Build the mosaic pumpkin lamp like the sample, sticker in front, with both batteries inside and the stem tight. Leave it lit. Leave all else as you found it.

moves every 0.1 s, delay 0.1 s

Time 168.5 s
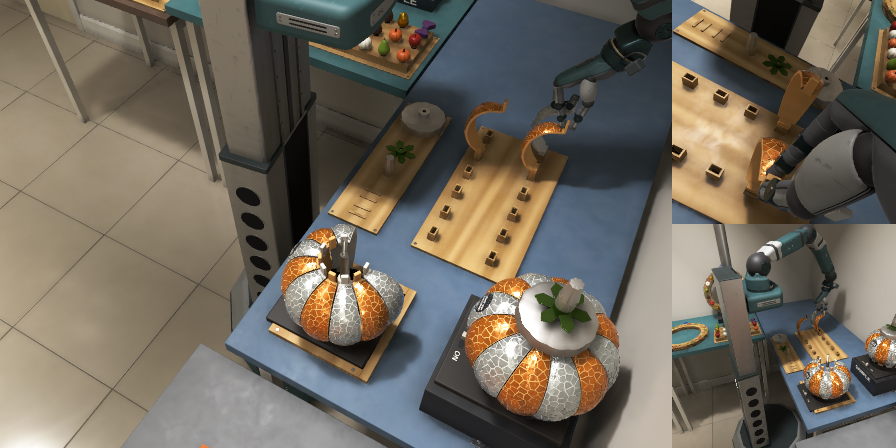C553 R615699464501594465418521554000t515537624i517554626m507544571e582578475

Ri502490496m500500497
hold
Rt502510497m500500497
R500499501
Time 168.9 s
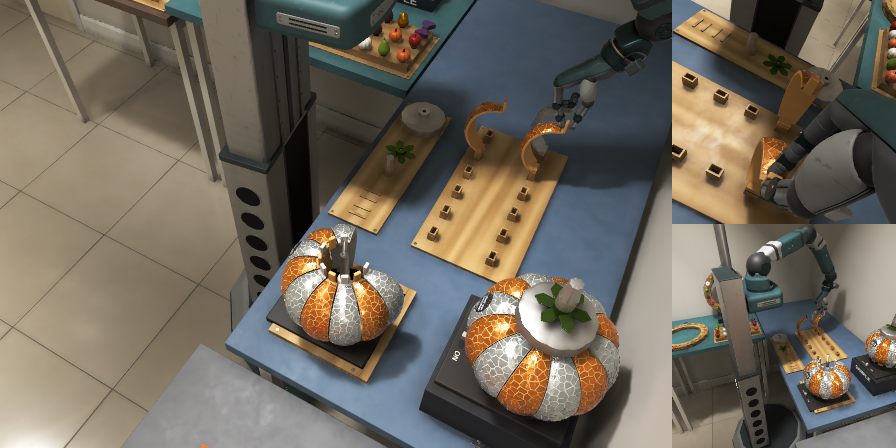C553 R615699464501594465418521554000t515538624i517554625m507544567e582578475

Rm500500497
hold
hold
R501493499m500501498
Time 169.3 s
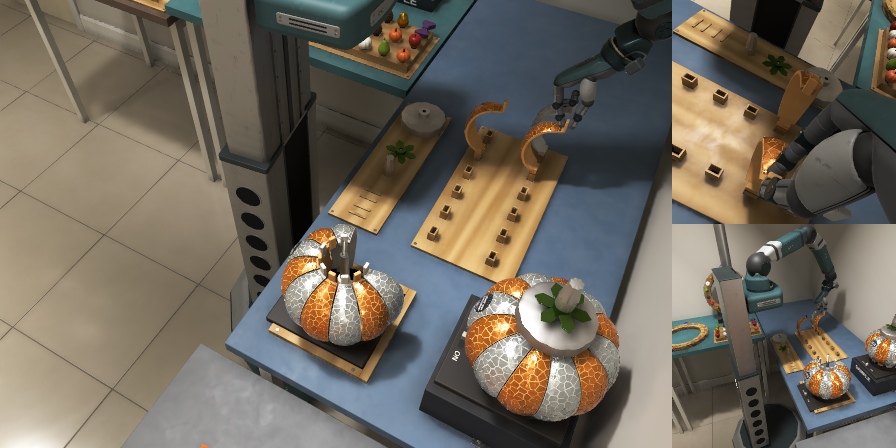C553 R615699464501594465418521554000t515538624i517554625m507544564e582578475

R500487499
R495488502
R490491506
R488493508500499500500
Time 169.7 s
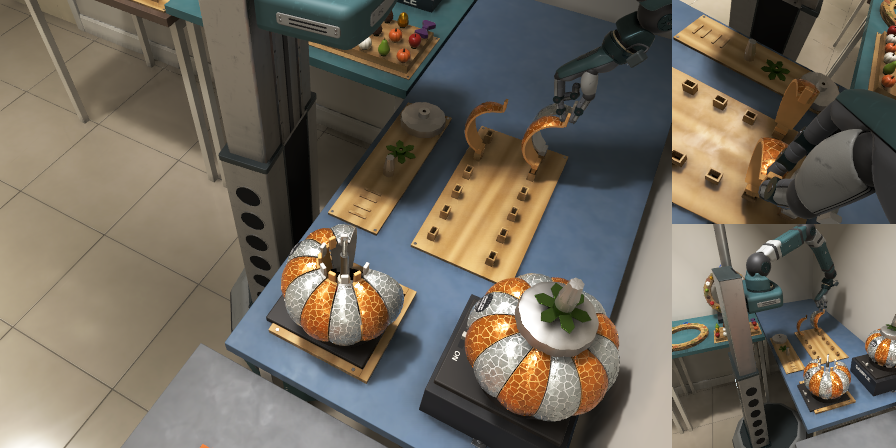C553 R614695464501593465418522554000t515538624i517554625m507545563e581575475

R486495508500498500500
R487495507500498500500
R488494505
R489488499498504499500
